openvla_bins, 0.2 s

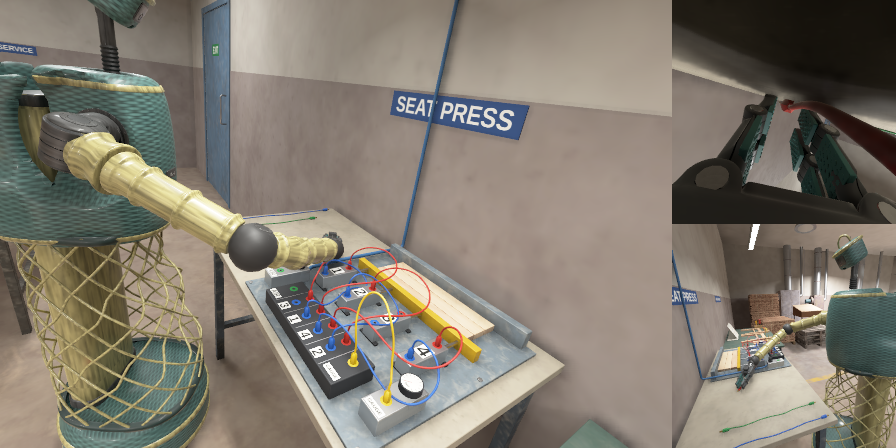R -23 72 1458, -4 -10 99, -99 -11 -6, 28. Base. Camera 649, 12 -92 -38

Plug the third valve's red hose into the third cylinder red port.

128 126 130 128 131 129 64 128 128 128
